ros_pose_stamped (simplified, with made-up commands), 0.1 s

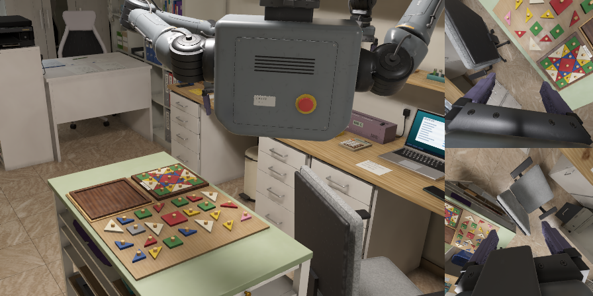R 495 -219 530, 0 0 -100, 0 -100 0, 94. L 477 233 328, -6 -18 -98, 11 98 -18, 94. Base. Camera -1138 -34 866, 91 15 -39, 17 -99 2
right_pose: {position: {x: 0.4954, y: -0.2193, z: 0.5304}, orientation: {x: 1.000, y: 0.000, z: 0.000, w: 0.000}}
right_gripper: {position: 0.0940}
left_pose: {position: {x: 0.4775, y: 0.2331, z: 0.3280}, orientation: {x: -0.059, y: -0.994, z: 0.091, w: 0.027}}
left_gripper: {position: 0.0940}
base: {forward: 0.0000, left: 0.0000, turn_left: 0.000}

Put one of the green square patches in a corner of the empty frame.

right_pose: {position: {x: 0.4956, y: -0.2192, z: 0.5308}, orientation: {x: 1.000, y: 0.000, z: 0.000, w: 0.000}}
left_pose: {position: {x: 0.4591, y: 0.2393, z: 0.2868}, orientation: {x: -0.069, y: -0.990, z: 0.122, w: 0.023}}
base: {forward: -0.0001, left: 0.0000, turn_left: 0.000}
